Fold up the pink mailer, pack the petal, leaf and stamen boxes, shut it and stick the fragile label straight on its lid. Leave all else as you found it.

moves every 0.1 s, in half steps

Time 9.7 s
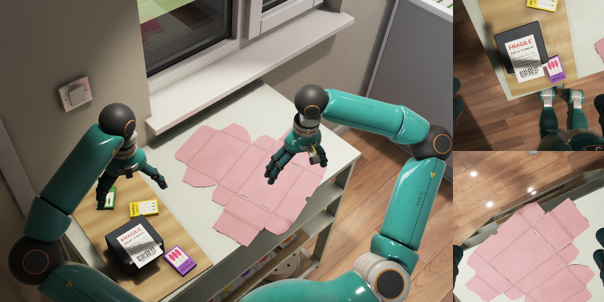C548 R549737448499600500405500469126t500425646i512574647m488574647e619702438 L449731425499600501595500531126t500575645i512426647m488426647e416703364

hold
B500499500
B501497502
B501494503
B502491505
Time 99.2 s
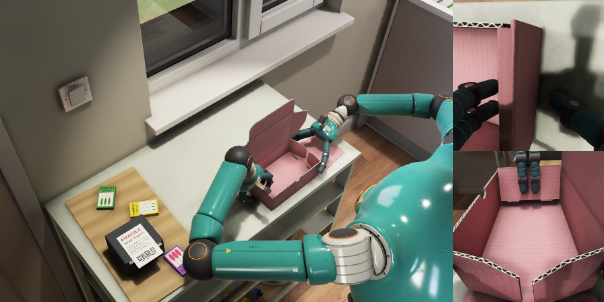C548 R567797513433537436431500572126t500421643i512578645m488576646e679765535 L529801479528593524430537438047t500529646i512465646m488465646e491754393

Li500506501m500505501
Lm500505501
L501488498499500502500i500505500m500505500
L502456501495500508500
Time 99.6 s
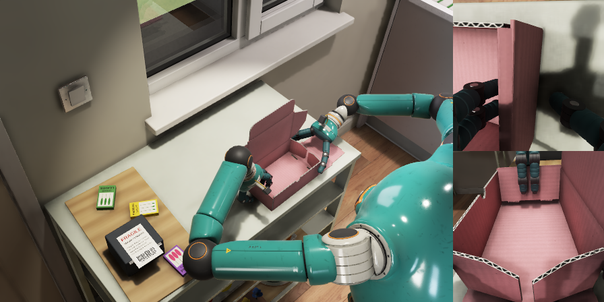C548 R567797512433537436431500572126t500420643i512578645m488576646e679765535 L529800479528593524430537438043t500529646i512469647m488469647e491753393

L501430503493500507500i500504499
L502422501499496497500m500503499
L501434498504490486500i500501500m500501500
L499464497503482481500i500501500e495486478
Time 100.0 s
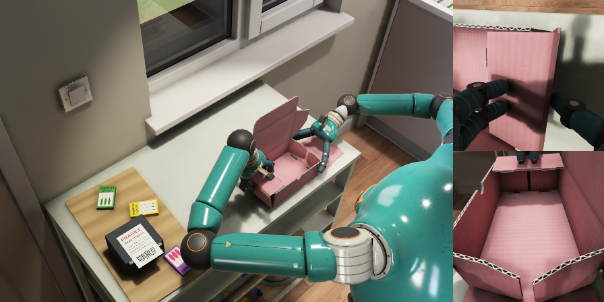C548 R567797513433537436431500572126t500421643i512578645m488576646e679765535 L530784479528593524433537435041t500530646i512472646m488471646e489746395

L499488497500474478500i500500501
L502496497499472476500i500499500
L504498498497472475500t500499500i500499500
L504500498496472476500m500501500
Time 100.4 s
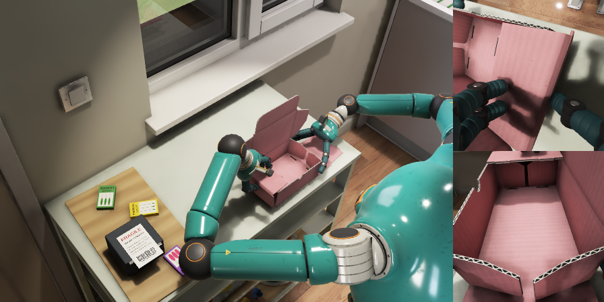C548 R567797512433537436431500572126t500420643i512578645m488576646e679765535 L530783478539587530455547424041t500530646i512472647m488471647e489747389

L502498497496470476500
L502498497497470475500t500498499i500501500
L504500498499472476500
L504502498499472476500
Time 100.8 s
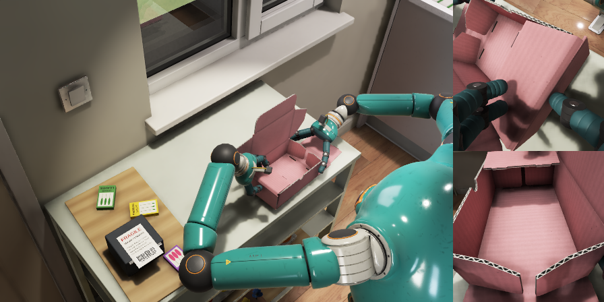C548 R567797513433537436431500572126t500420643i512578645m488576646e679765535 L531782478547579538483551416040t500529645i512472647m488472647e489749383

L504500500497474475500
L504502500497478472500
L502502501497482467500t500499500
L502504501497484465500
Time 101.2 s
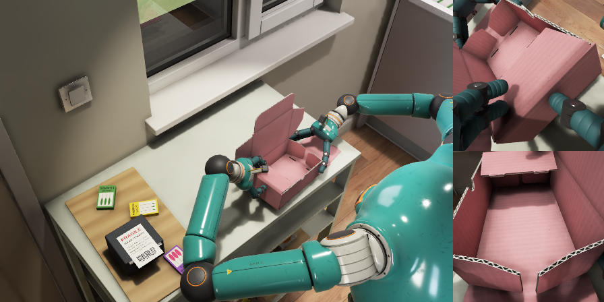C548 R567797513433537435431500572126t500419642i512578645m488576646e679765535 L531782478556569546509550414040t500529645i512472647m488472647e490753377

L503504502497486465500
L505506503497486465500t500498500
L507506504497486465500t500497500
L509506504497484465500t500498500
